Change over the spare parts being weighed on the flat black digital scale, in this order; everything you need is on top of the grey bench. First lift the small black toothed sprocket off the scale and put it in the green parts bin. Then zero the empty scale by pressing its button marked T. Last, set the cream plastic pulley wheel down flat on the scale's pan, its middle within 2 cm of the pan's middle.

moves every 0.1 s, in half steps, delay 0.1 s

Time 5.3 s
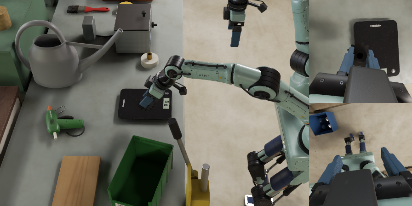C547 R570744564500600500503500600094e631711597 L485786519451586513525500597031e587734490

L501448377500486500500
L502448376500486500500
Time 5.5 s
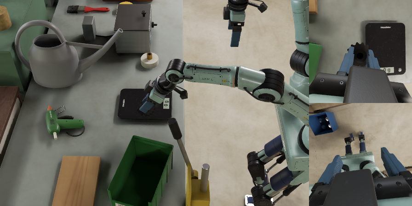C547 R570744564500600500503500600094e631711597 L485782509450586511521500598031e588733486

L501454373500486500500
L500462372499486502500
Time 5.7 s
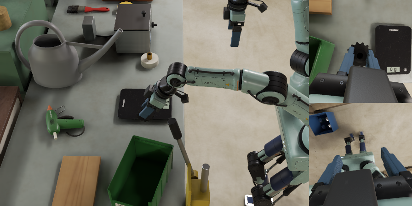C547 R570744564500600500503500600094e631711597 L486777498450586509517500599031e589732482

L498474378499486502500
L495484386499488502500
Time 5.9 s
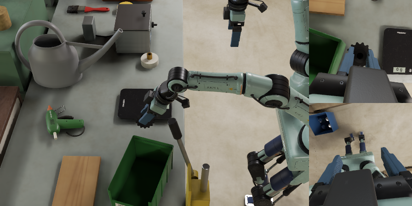C547 R570744564500600500503500600094e631711597 L486775489449586507514500599031e590732480

L494494402500490500500
L494498416500492500500
